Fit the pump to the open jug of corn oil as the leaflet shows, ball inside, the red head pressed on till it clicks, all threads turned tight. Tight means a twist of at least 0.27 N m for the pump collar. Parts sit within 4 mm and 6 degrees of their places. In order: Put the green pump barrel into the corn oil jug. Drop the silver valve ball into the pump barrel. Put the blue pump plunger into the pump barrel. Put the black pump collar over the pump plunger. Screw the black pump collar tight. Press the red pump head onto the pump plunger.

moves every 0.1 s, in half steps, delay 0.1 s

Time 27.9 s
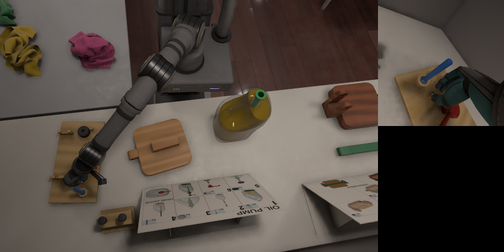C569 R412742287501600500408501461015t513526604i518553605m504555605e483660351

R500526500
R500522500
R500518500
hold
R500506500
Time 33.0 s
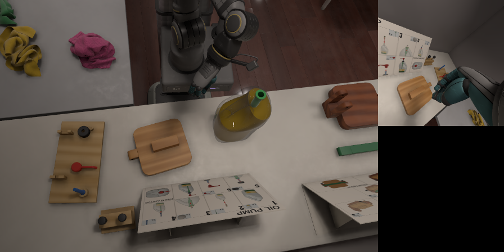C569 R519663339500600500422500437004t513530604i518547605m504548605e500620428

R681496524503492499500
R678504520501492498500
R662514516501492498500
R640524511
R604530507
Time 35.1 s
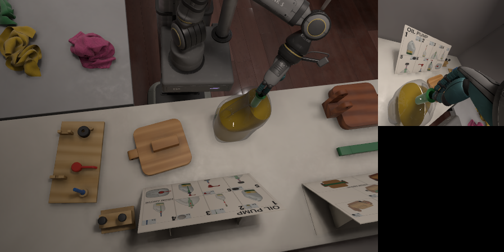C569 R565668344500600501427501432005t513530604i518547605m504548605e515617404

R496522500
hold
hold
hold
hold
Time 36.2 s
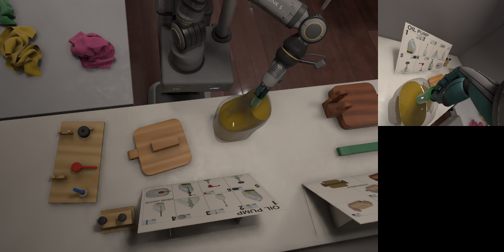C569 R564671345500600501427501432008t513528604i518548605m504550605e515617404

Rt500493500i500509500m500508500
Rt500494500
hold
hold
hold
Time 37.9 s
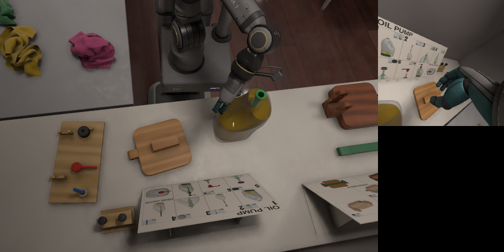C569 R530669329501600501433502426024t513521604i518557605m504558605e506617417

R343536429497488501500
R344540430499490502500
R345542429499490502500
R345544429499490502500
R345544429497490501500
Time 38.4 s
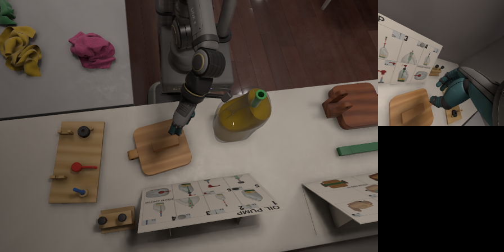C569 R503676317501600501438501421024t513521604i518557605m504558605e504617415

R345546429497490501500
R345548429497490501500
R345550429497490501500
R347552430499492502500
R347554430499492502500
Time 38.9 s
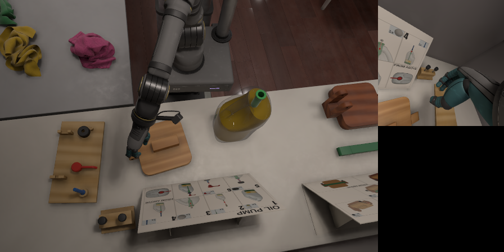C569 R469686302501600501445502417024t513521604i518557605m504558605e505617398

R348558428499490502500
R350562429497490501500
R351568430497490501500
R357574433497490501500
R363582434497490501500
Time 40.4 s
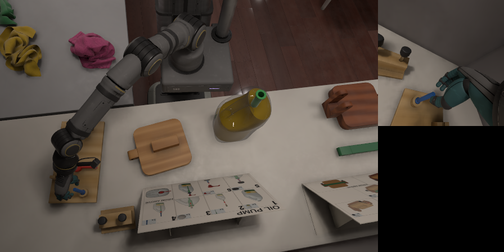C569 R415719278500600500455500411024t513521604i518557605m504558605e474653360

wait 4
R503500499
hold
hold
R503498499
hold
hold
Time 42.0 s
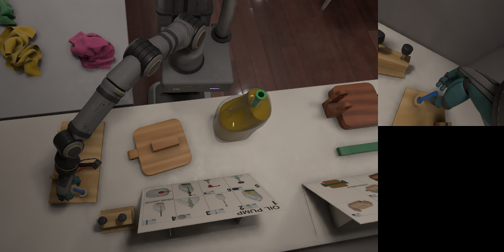C569 R415723277500600500455500411024t513521604i518557605m504558605e474654359

R499546502
R500530500
hold
hold
hold
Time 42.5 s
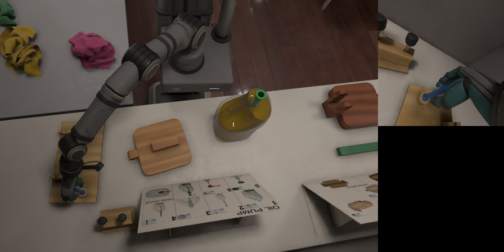C569 R415731278500600500455500411024t513521604i518557605m504558605e472658358

Rt500503500i500497500m500497500
Rt500505500i500495500m500495500
Rm500495500
Rt499504500i500495500m500494500
Rt499504500i500495500m500494500
Rt500504500i500495500m500494500
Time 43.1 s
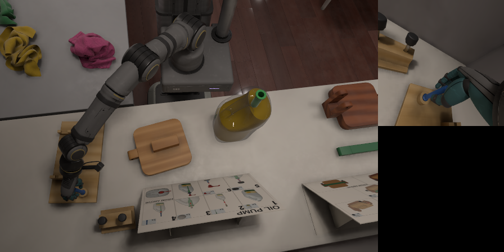C569 R415731278500600500455500411014t513526604i518552605m504553606e472658358

Rt500504500i499495500m500494500
Rt500504500i499495500m500494500
Rt500501499i500499499m500499499
Rt501505498i500497498m500499498
R500496500i500498499
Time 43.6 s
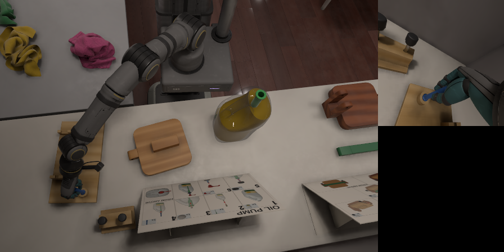C569 R415731278500600500455500411006t513528605i518547606m504546606e472658358

R500476500t500507498i500497499m500498499
R502448501t500505499
R511416504499496502500
R524394511500492500500
R551380523500484500500
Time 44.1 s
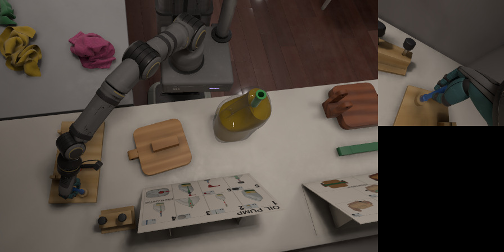C569 R415725278500600500455500411005t513529604i518547605m504547605e473655359

R578376536501478498500
R605382546501472498500
R621388555503470499500
R630400558503470499500
R635406561503470499500
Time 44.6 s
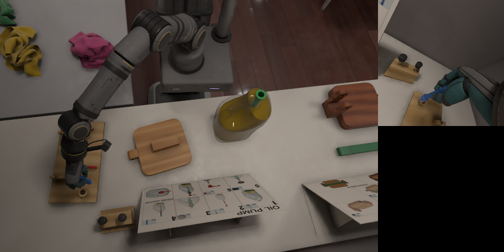C569 R430701284500600500468500405005t513529604i518547605m504547605e482635370

R639414563501470498500
R641420564501468498500
R643424565502468496500
R644428566504468497500
R646430567504470497500
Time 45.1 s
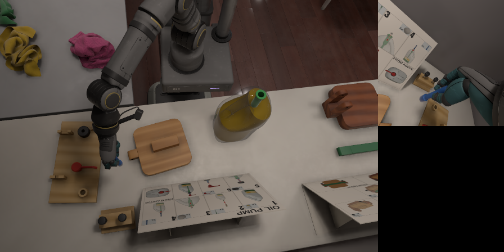C569 R454686295500600500486500401005t513529604i518547605m504547605e496620389

R646434567503470499500
R648438567503470499500
R649440566503470499500
R649442566503470499500
R650444567504470497500
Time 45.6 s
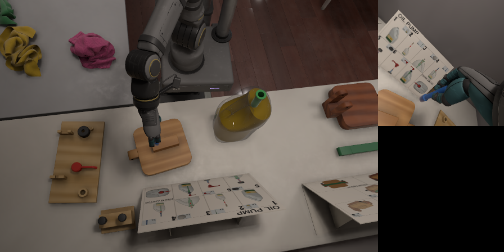C569 R486671310500600501509501400005t513529604i518547605m504547605e508616408

R652448568504470497500
R651450569504472497500
R651452569501472498500
R651454569501472498500
R652458568501472498500
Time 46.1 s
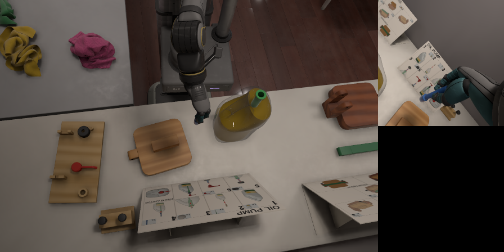C569 R517660323500600502528502404005t513529604i518547605m504547605e514619424

R654462569503472499500
R654468569503472499500
R650474567503472499500
R635484561501476498500e507506513
R617494553501480498500
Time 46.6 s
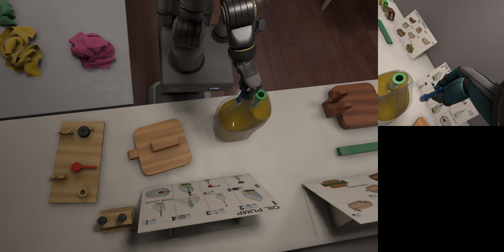C569 R547653337499600502546502411005t513529604i518547605m504547605e515622432

R584506537501486498500
R557516525
hold
R511510504
hold
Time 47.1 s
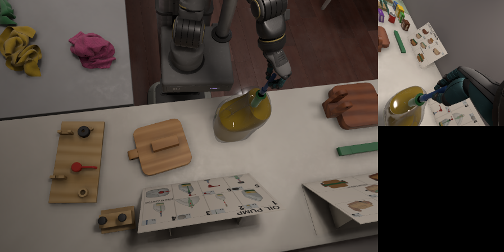C569 R565654345499600502554502416005t513529604i518547605m504547605e516622434

R501500498501500498500
R499500497
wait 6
R496498498
hold
hold
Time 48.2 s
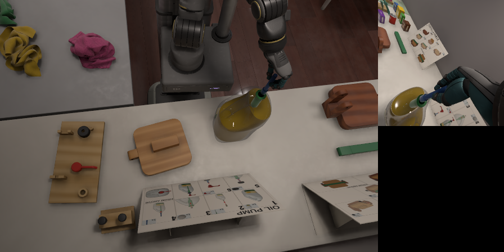C569 R565655345500600503554502416005t513529604i518547605m504547605e516622434

R496500498
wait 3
R497498496
R492498493
R491502491
R492508493
R496512495
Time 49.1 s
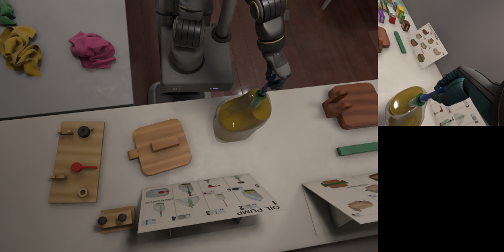C569 R564655344500600503554502416005t513529604i518547605m504547605e516622434

R496514498
R498514499
R498516499
R498514499
R499514497
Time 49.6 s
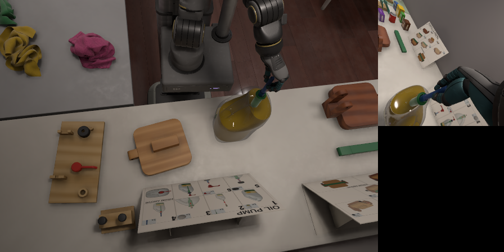C569 R564657344500600503554502416005t513529604i518547605m504547605e516622434

R497514496
R498516499
R498516499
R498516499498500499500
R498514499
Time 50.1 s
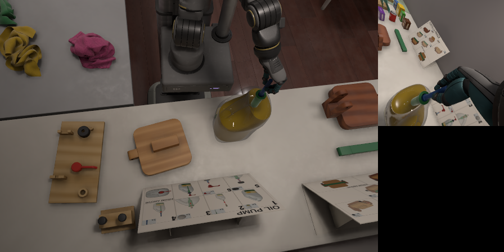C569 R564661344500600503554502416005t513529604i518547605m504547605e516622434

R498514499
R498514499
R499516497
R499516497499500502500
R498516499
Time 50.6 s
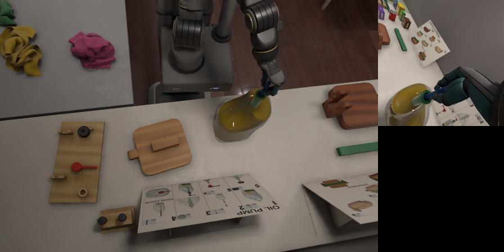C569 R564664344500600502554501416005t513529604i518547605m504547605e515623435

R498514499
R498514499498500499500
R498514499
R498516499
R496514498
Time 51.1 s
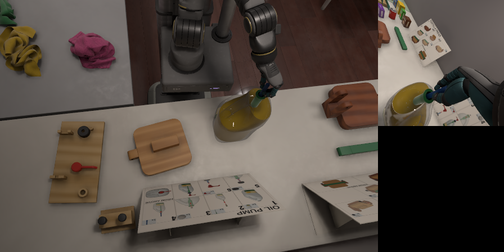C569 R564667344500600501554501416005t513529604i518547605m504547605e515623436

hold
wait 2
Rt500505499i499498500m500498500
Rt500502500i500499500m500499500
Rt500499500i500500499m500500499
Ri500501500m500501500
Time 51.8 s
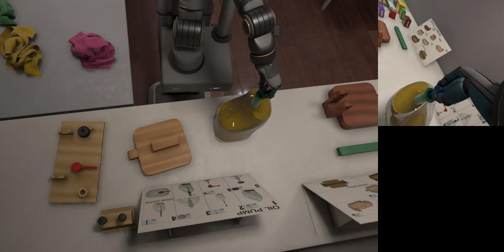C569 R564668344500600501554501416006t512529605i518548606m504547606e515623436

Rt500498500i500502500m500502500
Rt500498500i500503500m500503500
Rt500496500i500504500m500504500
Rt500491500i500510500m500511500
Rt500486500i500515500m500515500
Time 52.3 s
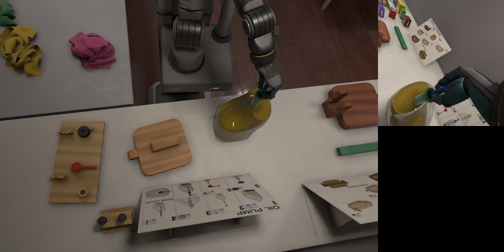C569 R564668344500600501554501416013t512525605i518551605m504551606e515623436

Rt500483500i500518500m500518500
Rt500484500i500517500m500517500
hold
hold
hold
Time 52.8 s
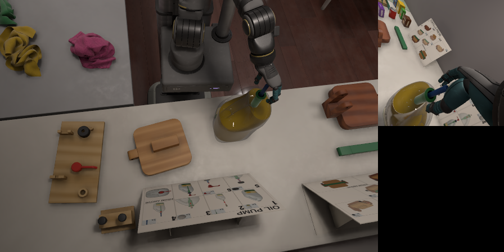C569 R564668344500600501554501416056t512505605i518573605m503574606e515623436

hold
R499482497
R499456497
R494434499
R485426499
R453440495
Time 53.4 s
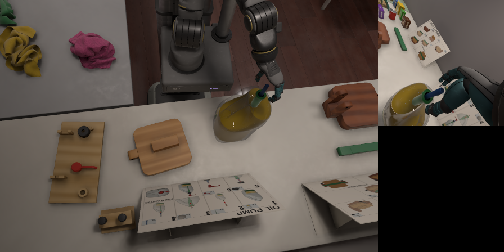C569 R564663344500600501554501416058t512504605i518574605m503575606e515623436

R415464492e494506515
R373490490e489510524
R346512490
R332528490
R326538489
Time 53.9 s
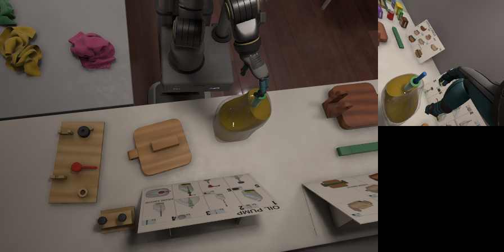C569 R547656343500600501554500416058t512504605i518574605m504575606e513624438

R326546489
R329552488
R330558489499500502500
R330560489
R330564489
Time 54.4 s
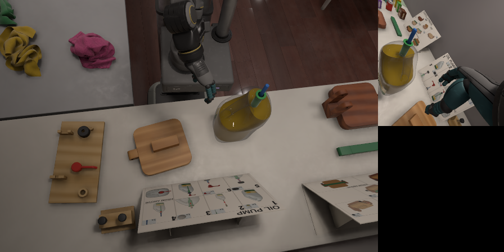C569 R513665342501600500554500416058t512504605i518574605m504575606e509624438

R331566487e481470426
R333570488
R333574488501500503500
R335578489
R338580488
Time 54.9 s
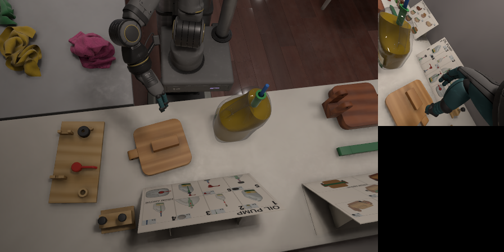C569 R480678340501600500554499416058t512504605i518574605m504575606e505618424

R339584489
R341586490
R342592489
R344596489
R348604490
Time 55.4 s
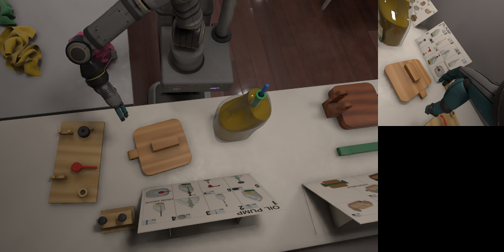C569 R449694338501600501555500416058t512504605i518574605m504575606e497620389

R354612491
R363620491
R372626491
R392628493497500501500
R414624494
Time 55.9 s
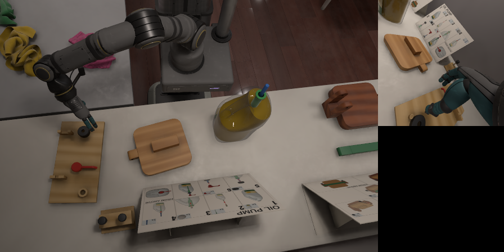C569 R420715337501600501555500416058t512504605i518574605m504575606e474640370

R443608496
R468586496
R486556497
R496530498
hold
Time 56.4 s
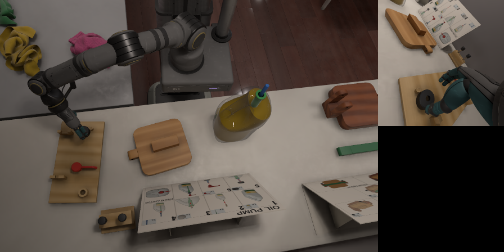C569 R408736336501600500555500416058t512504605i518574605m504575606e461657369

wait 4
R500500500
hold
hold
hold
R499518502
R498536504
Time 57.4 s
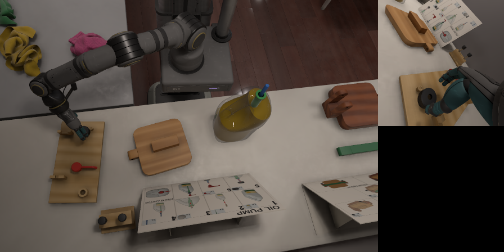C569 R408737336500600500555500416058t512504605i518574605m504575606e460658369

R498550504
R499550502
R500536500
hold
hold
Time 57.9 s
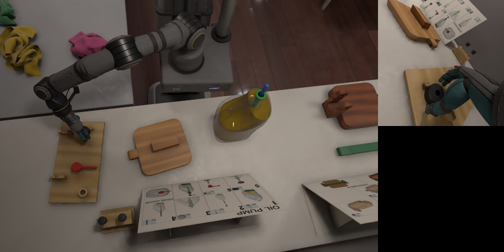C569 R407745337501600500555500416058t512504605i518574605m504575606e458662369

hold
hold
R500498500t500504500i500495500m500495500
hold
Ri500495500m500495500
Rt500503500i500495500m500495500
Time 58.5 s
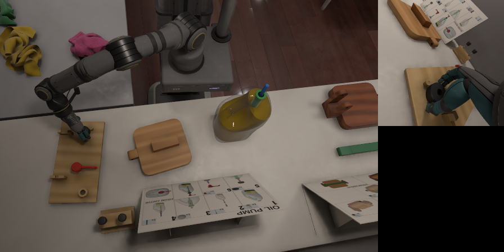C569 R407746336500600500555500416052t512506605i518571605m504571606e458663369

Rt500503500i500495500m500495500
Rt500503500i500495500m500494500
Rt500503500i500495500m500494500
Rt500504500i500495500m500494500
Rt500504500i500495500m500494500
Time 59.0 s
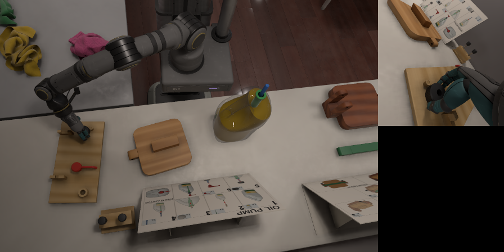C569 R407746337500600500555500416041t512510605i518564605m504563606e458663369

Rt500501500i500499500m500499500
Rt501507499i499496499m500498499
Rt501514498i499493498m500496498
Rt501518497i499490498m500494498
hold
R501486498t501518497i500488498m500493498
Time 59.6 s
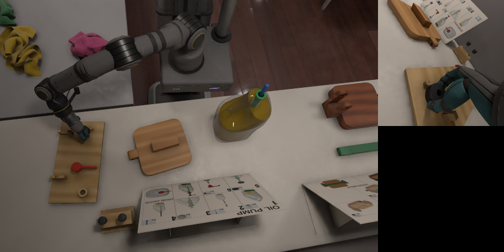C569 R407746337500600500555500416037t513511604i517562605m503561605e458663369

R501462498e515482494
R505424496502504501500
R512388491502506501500
R524362486500512500500
R537346479500514500500
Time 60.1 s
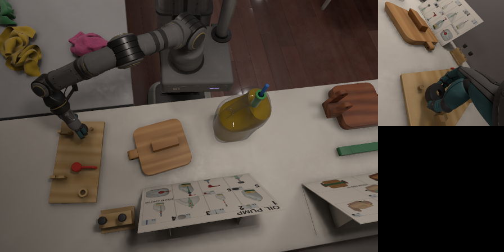C569 R408737336500600500553500415037t513512604i518561605m503561605e461657368

R554344473500518500500
R568346467500520500500
R585354467500524500500e603402525
R596362466501526498500
R607370467501528498500
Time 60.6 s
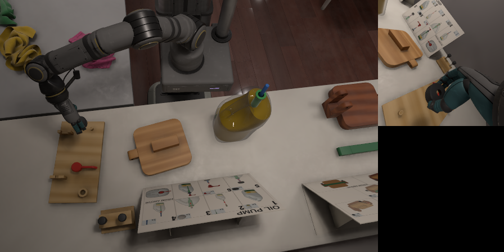C569 R418706331499600500543500410037t513512604i518561605m503561605e477637371

R617378471501528498500
R625386475499528497500
R632394479498528499500
R639402483499530497500
R644408488501530498500
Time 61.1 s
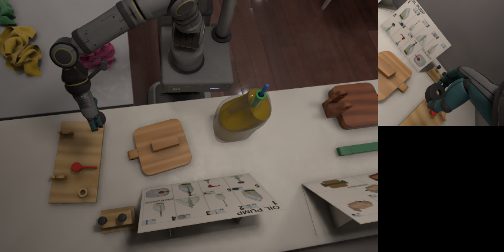C569 R441682325499600500524500403037t513512604i518561605m503561605e499620388

R648416492501530498500
R651420496500530500500
R655426501500530500500
R658432507500530500500
R661440511500530500500
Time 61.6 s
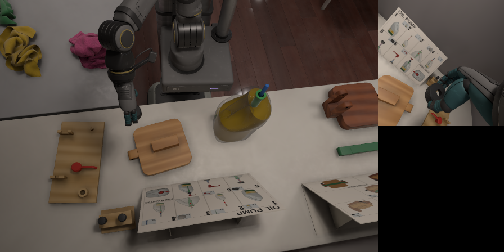C569 R471665323499600500504500400037t513512604i518561605m503561605e502618419

R662446516500530500500t500517497
R662452521500530500500
R665458524501530498500
R664464529499528497500
R665470531499528497500
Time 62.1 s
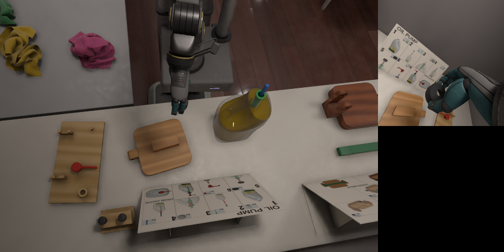C569 R504654327499600500483500401037t512512604i518561605m503561605e508620430

R665476536500526500500
R663482539500526500500
R663490544501524498500
R661498547501524498500e529492472
R649508548501520498500
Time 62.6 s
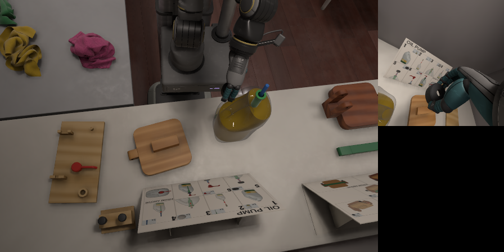C569 R537650334498600500465499406037t511511604i518561605m503561605e513620430

R629518543501518498500
R601526537501512498500
R568530526
R540526515
R517518507
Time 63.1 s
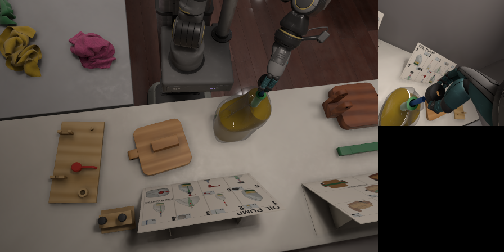C569 R562653342499600500455499411037t511511604i518561605m503561605e518619422

Rt502518497
hold
hold
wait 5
R496498495
hold
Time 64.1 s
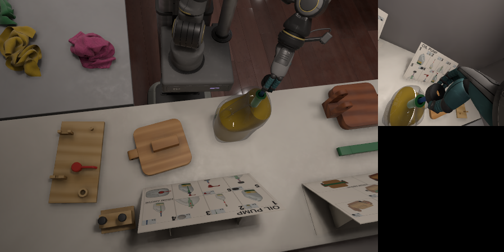C569 R564655343499600500455500411037t512512604i518561605m503561605e518618422

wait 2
R498500499
Rt503518497
hold
R498502499498500499500
R498506499
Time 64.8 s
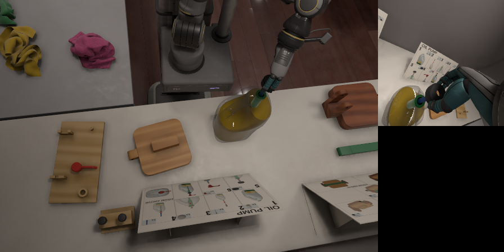C569 R564655343499600500455500411037t512511604i518561605m503561605e518618422

R497510501496500498500
R497514501496500498500
R497516501495500497500
R497516501
R498514499
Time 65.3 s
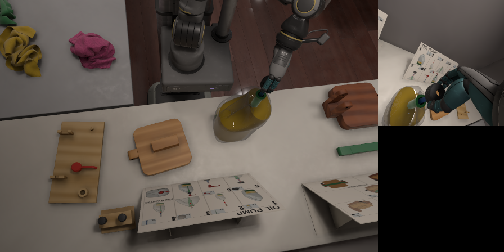C569 R564657344500600498455498411037t513511604i518561606m503561605e518619424

R496514498
R496514498
R498516499
R498516499
R498516499
